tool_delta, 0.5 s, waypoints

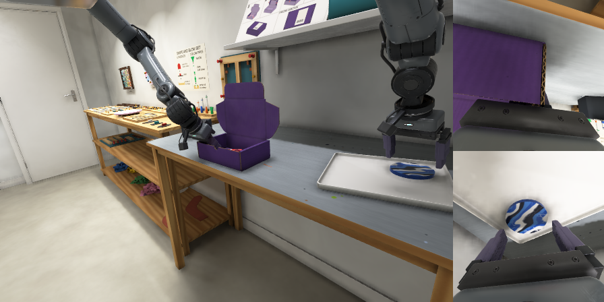R 449 237 550, 29 94 19, -55 0 84, 94. L -68 260 861, 46 77 44, -68 0 73, 14. Base. Camera 1083, -3 31 95, 100 9 0

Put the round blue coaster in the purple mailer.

R509499523500500500500 L503501505500498500497
